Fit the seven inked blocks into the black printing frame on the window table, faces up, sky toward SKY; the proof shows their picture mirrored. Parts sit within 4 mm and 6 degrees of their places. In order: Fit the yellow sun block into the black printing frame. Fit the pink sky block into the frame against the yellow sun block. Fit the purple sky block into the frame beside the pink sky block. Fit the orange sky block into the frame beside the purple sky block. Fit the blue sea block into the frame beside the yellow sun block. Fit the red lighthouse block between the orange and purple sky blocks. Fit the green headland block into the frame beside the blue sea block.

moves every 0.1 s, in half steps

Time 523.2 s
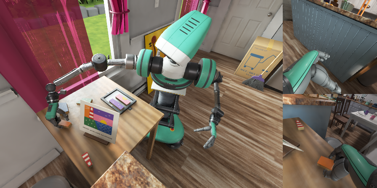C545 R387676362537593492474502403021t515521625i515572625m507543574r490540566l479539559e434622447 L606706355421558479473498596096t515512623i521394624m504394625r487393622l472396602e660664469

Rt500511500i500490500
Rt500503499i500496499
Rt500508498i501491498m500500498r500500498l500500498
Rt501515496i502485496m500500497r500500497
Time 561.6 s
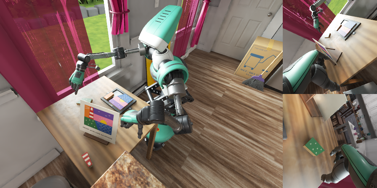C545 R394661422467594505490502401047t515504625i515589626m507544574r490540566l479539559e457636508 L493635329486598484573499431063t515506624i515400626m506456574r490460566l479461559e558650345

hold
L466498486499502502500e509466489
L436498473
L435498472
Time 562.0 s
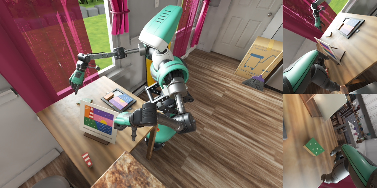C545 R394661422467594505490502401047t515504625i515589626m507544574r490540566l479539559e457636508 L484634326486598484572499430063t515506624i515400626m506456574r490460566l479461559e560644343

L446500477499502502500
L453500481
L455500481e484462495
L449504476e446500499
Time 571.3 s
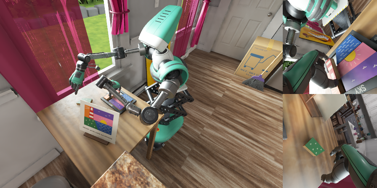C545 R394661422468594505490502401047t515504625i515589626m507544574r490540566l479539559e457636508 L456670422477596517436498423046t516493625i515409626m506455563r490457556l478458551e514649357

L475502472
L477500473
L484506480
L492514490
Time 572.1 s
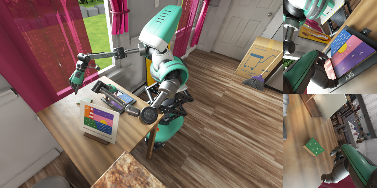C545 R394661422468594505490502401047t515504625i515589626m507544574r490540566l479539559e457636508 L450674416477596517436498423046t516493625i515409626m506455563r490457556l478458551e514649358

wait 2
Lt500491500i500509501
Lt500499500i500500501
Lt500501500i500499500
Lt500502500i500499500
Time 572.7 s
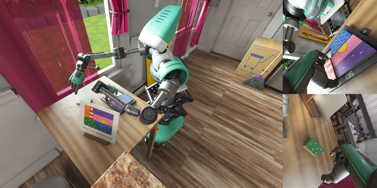C545 R394661422468594505490502401047t515504625i515589626m507544574r490540566l479539559e457636508 L450674416477596516436498423048t516494625i515407626m506455563r490457556l478458551e514649358

Lt500502500i500499500
Lt500503500i500498500
Lt500510500i500493499m500501504r500502504l501502502
Lt499510500i500494499m500502507r500501503l500501503
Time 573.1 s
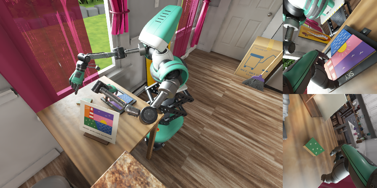C545 R394661422467594505490502401047t515504625i515589626m507544574r490540566l479539559e457636508 L450674416477596516436498423054t516499625i515404626m506456564r490457557l478459551e514649358

Li500497500m500502507r500502507l501502506
Lm500500506r500501504l500500504
Lm500499504r500500504l500500502
Lm500499503r500500502l500500502
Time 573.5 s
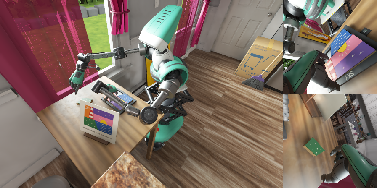C545 R394661422468594505490502401047t515504625i515589626m507544574r490540566l479539559e457636508 L450674416477596516436498423062t515506625i515400626m506457572r490459563l478460557e514649358

Lr500500502
Lm500500501
Lr500500501l501500501
L503486499r500501501
L501462498l500501501
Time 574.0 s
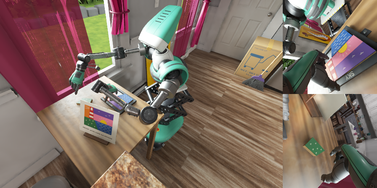C545 R394661422468594505490502401047t515504625i515589626m507544574r490540566l479539559e457636508 L450672415477596516436498423062t515506625i515401626m506457574r490459565l479460559e513649358

L509446497r500501501l500501501
L525444495e507476485
R513498484 L546446487
R536494455 L565452480
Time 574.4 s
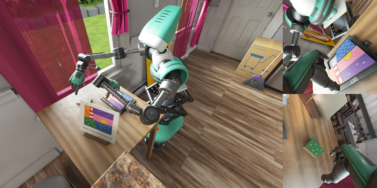C545 R396661420468595505490502401047t515504625i515589626m507544574r490540566l479539559e457636508 L457660414477596516436498423062t515506625i515401626m506457574r490460566l479461560e515645355

R554508435 L577456476
R555540433 L584460473
R540550452 L586462474
R519530479 L585464476
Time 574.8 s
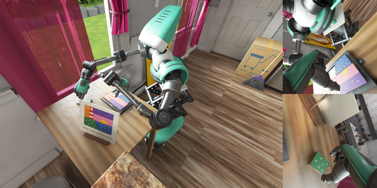C545 R406668408468594505490502401047t515504625i515589626m507544574r490540566l479539559e460639501 L474652408476596516436497423062t515506625i515401626m506457574r490460566l479461560e528641348

Re499496502 L585466476e579468470
L586470474e587460473
L577482476
L561502482
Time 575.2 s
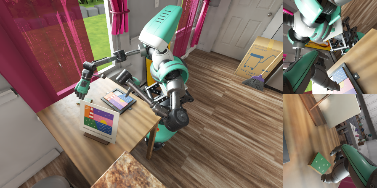C545 R406668408467594505490502401047t515504625i515589626m507544574r490540566l479539559e459639502 L490647404476596516436497423062t515506625i515401626m506457574r490460566l479461560e546634342

R500498500 L535510489
L514506497
hold
L500500500
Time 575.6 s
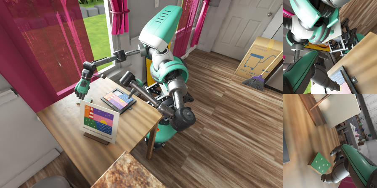C545 R406668408468594505490502401047t515504625i515589626m507544574r490540566l479539559e459639502 L494648403477596516436498423062t515506625i515401626m506457574r490460566l479461560e553631341

hold
R500510500
R501528503
R500540504
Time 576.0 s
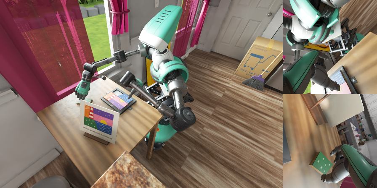C545 R406671408467594505490502401047t515504625i515589626m507544574r490540566l479539559e460640502 L494649402477596516436498423062t515506625i515401626m506457574r490460566l479461560e553631341

R501540503
R500530500
hold
hold
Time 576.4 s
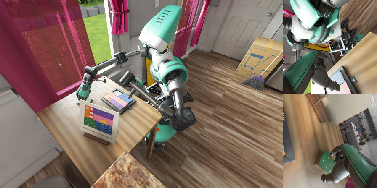C545 R406677408467594505490502401047t515504625i515589626m507544574r490540566l479539559e460643503 L494649403477596516436498423062t515506625i515401626m506457574r490460566l479461560e553631341

R502498501
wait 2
Rt500504500i500495500
Rt500510500i500490500
Rt500511500i500489500
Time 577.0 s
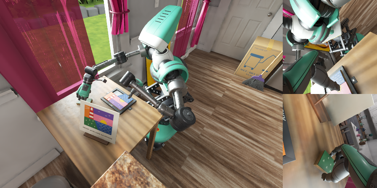C545 R406677408467594505490502401037t515510625i515582626m507544574r490540566l479539559e460643503 L494649403477596516436498423062t515506625i515401626m506457574r490460566l479461560e553631341

Rt500510500i500496500
Rt500497500i500499500
Rt500503499i501493499r500500499
Rt501509499i502485498m500500497r500500497l500501498
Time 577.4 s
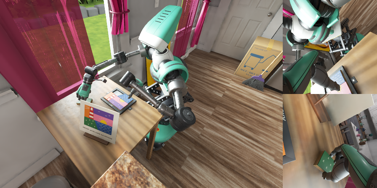C545 R406677408467594505490502401034t515512624i515578625m507544574r490540566l479539559e460643503 L494649403477596516436498423062t515506625i515401626m506457574r490460566l479461560e553631341

Rt501517498i502482497l501500497
Ri501485498m500500497r500500497l501500497
Rt501520497i501483497m500500497r500500497l501501497
Rm500500497r500500497l501500498
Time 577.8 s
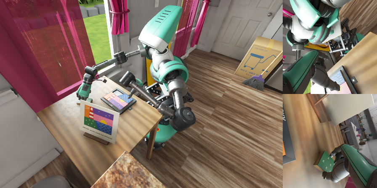C545 R406677408467594505490502401032t515513624i515577625m507544569r490540561l479540555e460643503 L494649403477596516436498423062t515506625i515401626m506457574r490460566l479461560e553631341

Rt501519497i502482497m500500497r500500497l500500498
Rm500500497r500500497l500500498
R500494500
R500488500t501518498m500500497r500501498l500501498
R500474500
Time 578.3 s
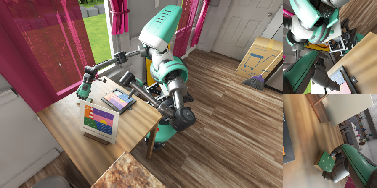C545 R406676408468594505490502401032t515514624i515577625m507544565r490540558l479540553e460643503 L494649403477596516436498423062t515506625i515401626m506457574r490460566l479461560e553631341

R502462501
R504458500500490500500t501518497m500501498r499501499l500501499
R509468504500476500500
R515476510500466500500
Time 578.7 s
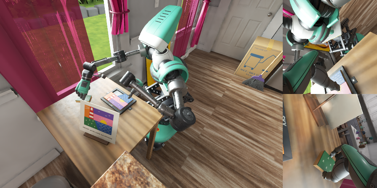C545 R407668408467594503498502400032t515514624i515577625m507545563r490541557l478541551e459640503 L494649402477596516436498423062t515506625i515401626m506457574r490460566l479461560e553631341

R522482514500462500500r500501499l500501500
R526486515500460500500
R530488517500462500500
R531490515500462500500
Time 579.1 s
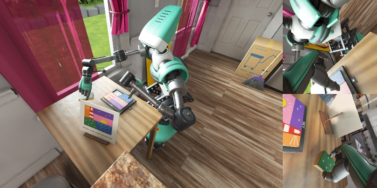C545 R412665411467594493526502403032t515513624i515577625m507545563r490542556l478542551e459641506 L494649403477596516436498423062t515506625i515401626m506457574r490460566l479461560e553631341

R531492515500462500500
R531496515501462498500
R530496517501462498500
R530496517500462500500e498496506
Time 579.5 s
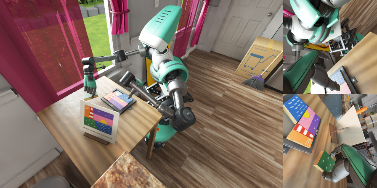C545 R417664413470594485548502413032t515513624i515577625m507545563r490542556l478542551e459642508 L494649403477596516436498423062t515506625i515401626m506457574r490460566l479461560e553631341

R530496517500462500500
R532496516500462500500
R531498515501462498500
R529498514503462499500
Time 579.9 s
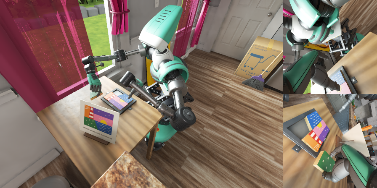C545 R425664417476594476573502432032t515513624i515577625m507545563r490542556l478542551e459642508 L494649403477596516436498423062t515506625i515401626m506457574r490460566l479461560e553631341

R531498515503462499500
R531496515500462500500
R531496515500462500500
R531498515500462500500
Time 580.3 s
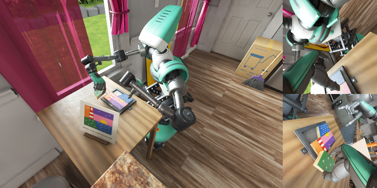C545 R432663420483594471589502455032t515513624i515577625m507545563r490542556l478542551e459642507 L494649403477596516436498423062t515506625i515401626m506457574r490460566l479461560e553631341

R531498515501462498500e498484496
R529498514501462498500e494472501
R528498516500462500500e492466505
R529498514500462500500e494468501
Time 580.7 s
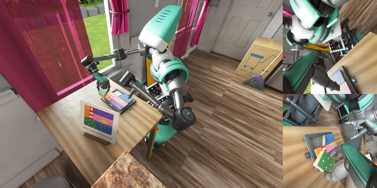C545 R438663423492594467598502482032t515514624i515577625m507545563r490542556l478542551e458637507 L494649402477596516436498423062t515506625i515401626m506457574r490460566l479461560e553631341

R531498515500462500500e497476498
R531498515503462499500e499476494
R531498515503462499500e499470494
R530498512500462500500e499466494
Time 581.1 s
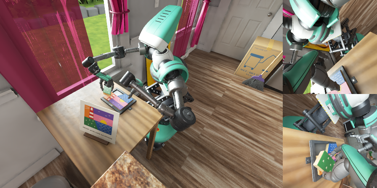C545 R445663426501594467600502510032t515514624i515577625m507545563r490542556l478542551e457632507 L494649402477596516436498423062t515506625i515401626m506457574r490460566l479461560e553631341

R530500512500462500500e500470493
R529500514501462498500e501474491
R529500514501462498500e501476491
R529502514500462500500e502484489
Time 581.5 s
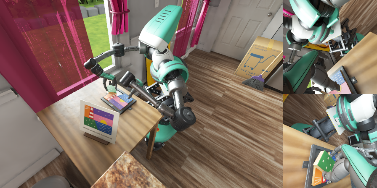C545 R451663429511594468593502537032t515514624i515577625m507545563r490542556l478542551e457626505 L494649402477596516436498423062t515506625i515401626m506457574r490460566l479461560e553631341

R530504512500462500500e502484489
R530508512500462500500e503484488
R528512511500462500500e503492488
R522512510500462500500e504496483
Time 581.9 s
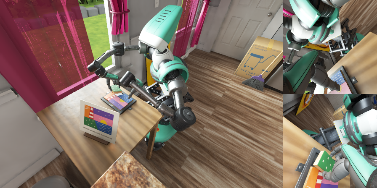C545 R458665431519594472579502561032t515514624i515577625m507545563r490542556l478542551e458623503 L494648403477596516436498423062t515506625i515401626m506457574r490460566l479461560e553631341

R515514507502462501500e506492475
R506510502502470501500e507484478
R503504499500484500500e504486486
hold
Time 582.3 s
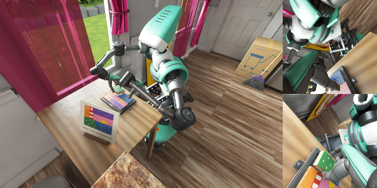C545 R460667432524594477564502576032t515514624i515577625m507545563r490542556l478542551e459621500 L494649402477596516436498423062t515506625i515401626m506457574r490460566l479461560e553631341

hold
hold
R500502500499502497500
R499506502500504496500
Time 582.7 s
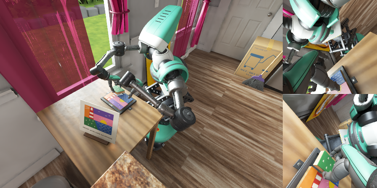C545 R460667432525594477565502576032t515514624i515577625m507545563r490542556l478542551e459621500 L494649403477596516436498423062t515506625i515401626m506457574r490460566l479461560e553631341

R499514502500502496500
R501518498
R502514494
R501506491
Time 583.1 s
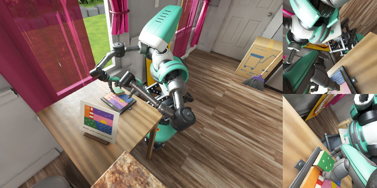C545 R460671432527594477565500576032t515514624i515577625m507545563r490542556l478542551e459623499 L494649403477596516436498423062t515506625i515401626m506457574r490460566l479461560e553631341

R500504493
R499504497
R500504500
hold
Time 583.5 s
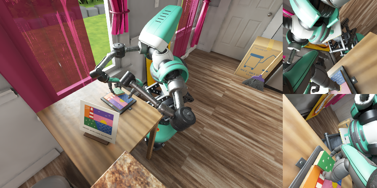C545 R460672431527594477565500576032t515514624i515577625m507545563r490542556l478542551e460624498 L494649403477596516436498423062t515506625i515401626m506457574r490460566l479461560e553631341

hold
R500498500
hold
hold
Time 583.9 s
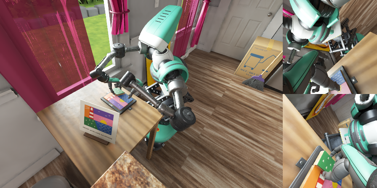C545 R460672431527594477565500576032t515514624i515578625m507545563r490542556l478542551e459624498 L494649403477596516436498423062t515506625i515401626m506457574r490460566l479461560e553631341

Rt501509499i501491499
Rt500499500i500499500
Ri500501500
Rt500499500i500501500
Rt500498500i500502500
Rt500497500i500502500
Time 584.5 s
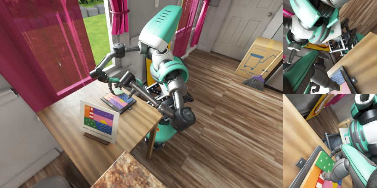C545 R460672431527594477565500576035t515512624i515580626m507545563r490542556l478542551e460624498 L494649403477596516436498423062t515506625i515401626m506457574r490460566l479461560e553631341

Rt500492500i500508500m500499504r500500503l501498502
Ri500509500m500499506r500499504l500499503
Rm500500506r500497504l501498505
Rm500500506r500499505l500499504
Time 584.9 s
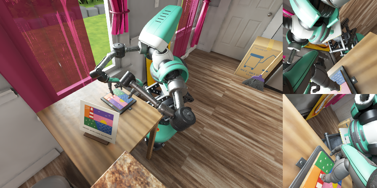C545 R460672431526594477565500576047t515504624i515589626m507544568r490541560l478540554e460624498 L494649403477596516436498423062t515506625i515401626m506457574r490460566l479461560e553631341

Rm500500506r500499505
Rr500501503l500500502
Rt500501500r500500502
Rr500500502l501500502
hold
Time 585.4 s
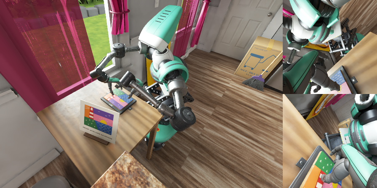C545 R460672431527594477565500576047t515504624i515589626m507544574r490540566l479540558e460624498 L494649403477596516436498423062t515506625i515401626m506457574r490460566l479461560e553631341

R500488500
R500468500
R495450504500506500500
R484444511500518500500e495472518
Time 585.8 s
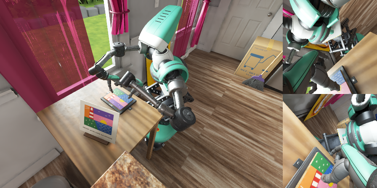C545 R459664431526594476568500574047t515504624i515589626m507544574r490540566l479540559e459622498 L494649402477596516436498423062t515506625i515401626m506457574r490460566l479461560e553631341

R468444520500526500500e495466530
R454442527500528500500e495464530
R444442531500530500500e499458531
R441444533500530500500e501456524
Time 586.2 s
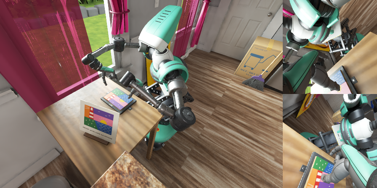C545 R448652437520594471582500557047t515504624i515589626m507544574r490540566l479540559e459614504 L494649403477596516436498423062t515506625i515401626m506457574r490460566l479461560e553631341

R444456531500528500500e504464524
R457478527500528500500e498484525
R473494516500522500500e497494519
R488500507
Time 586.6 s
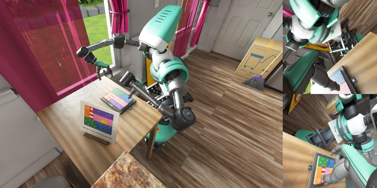C545 R440648441515594468591500542047t515504624i515589626m507544574r490540566l479540559e459609509 L494649403477596516436498423062t515506625i515401626m506457574r490460566l479461560e553631341

R497500501500502500500
hold
hold
hold
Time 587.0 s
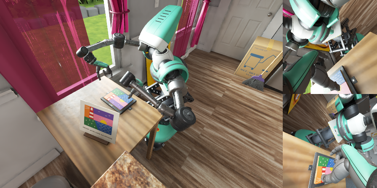C545 R440648441515594468591500542047t515504624i515589626m507544574r490540566l479540559e459609509 L494649402477596516436498423062t515506625i515401626m506457574r490460566l479461560e553631341

hold
hold
hold
hold
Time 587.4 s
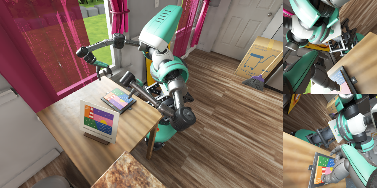C545 R440648441515594468591500542047t515504624i515589626m507544574r490540566l479540559e459609509 L494649403477596516436498423062t515506625i515401626m506457574r490460566l479461560e553631341

hold
hold
hold
hold
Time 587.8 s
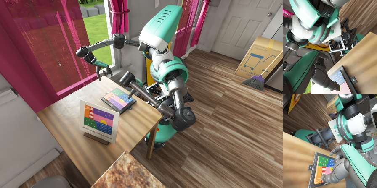C545 R440648441515594468591500542047t515504624i515589626m507544574r490540566l479540559e459609509 L494649403477596516436498423062t515506625i515401626m506457574r490460566l479461560e553631341

done
